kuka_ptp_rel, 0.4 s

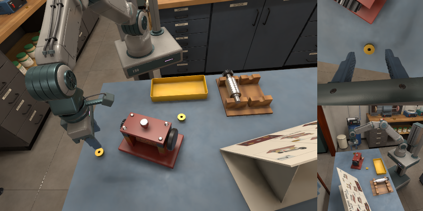R joints 37 44 23 65 -17 74 -102, 632 -268 114, 0 -2 -100, 100 -5 1, 50. Torso joints 459. Camera 947 -119 548, -62 11 -77, 32 94 -12

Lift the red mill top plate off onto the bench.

PTP_REL {A1 -9.04, A2 -4.34, A3 -3.37, A4 1.03, A5 3.73, A6 2.26, A7 26.17}
